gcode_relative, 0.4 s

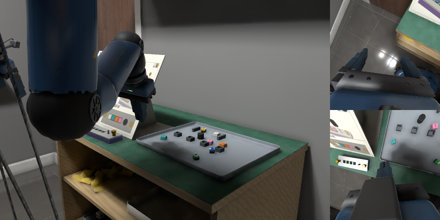R 422 -160 105, 45 7 -89, -9 -99 -12, 3. L 444 349 149, 44 16 -88, -12 -96 -24, 94. Camera -311 -495 329, 91 32 -25, 33 -94 0

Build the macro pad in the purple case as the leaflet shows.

T1 G91 G1 X37.8 Y99.6 Z-1.6 A-12.0 B4.1 C38.5 S0.0
T2 G91 G1 X0.1 Y0.0 Z0.0
